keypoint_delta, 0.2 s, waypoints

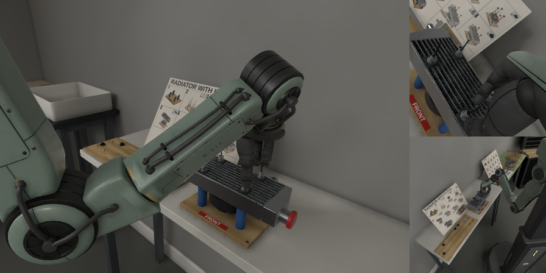R 105 298 489, 0 100 0, 23 0 97, 13, tips 19 34 148, 20 79 150, 8 54 87, -14 49 79. Base. Camera 445, 1 39 92, 100 -4 0

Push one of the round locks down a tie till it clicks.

R500480500499500496501500505t500500501i500500500m500499502r500500500 B500500500
